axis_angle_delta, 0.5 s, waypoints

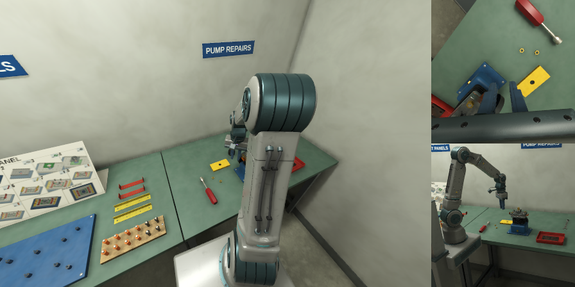R 448 -152 190, -1 -1 -100, 59 81 -1, 21. Base. Head -20 41. Camera 2 121 727, 71 -26 -66, -35 -94 0

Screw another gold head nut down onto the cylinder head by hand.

position: 0.6 6.8 -9.0; rotation: 0.01 0.00 1.00 54.2
